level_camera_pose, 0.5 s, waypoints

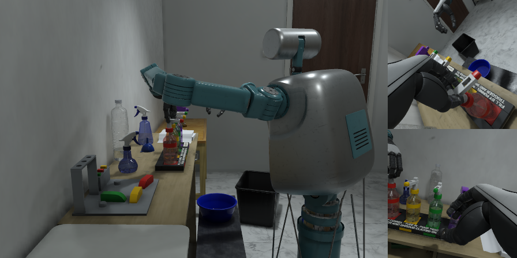R 97 275 1654, -42 77 -48, -91 -35 24, 32, tips 15 24 124, 21 70 125, 4 71 125. L -105 257 1399, 3 100 1, -37 2 -93, 12, tips 16 -33 124, 24 -60 125, 6 -59 125. Base. Camera 1225, 0 21 98, 100 2 0
R524569664458577452409465524032t500500500i500500500m500500500 L474564600503600501463502407012t500500500i500500500m500500500 B500500500

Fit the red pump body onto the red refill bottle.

L473565599502600499410501457000t501483494i498509497m500508497
